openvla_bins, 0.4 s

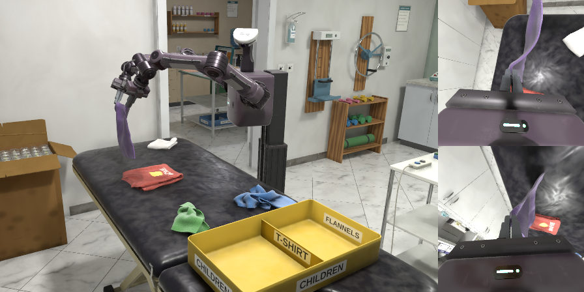R -550 -237 2129, -23 92 -32, 83 36 43, 3. L -436 -200 1906, -52 70 49, 75 9 66, 2. Base. Camera 1576, 2 -95 -31

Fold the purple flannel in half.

121 115 125 137 129 143 1 116 136 127 102 149 166 5 128 128 128
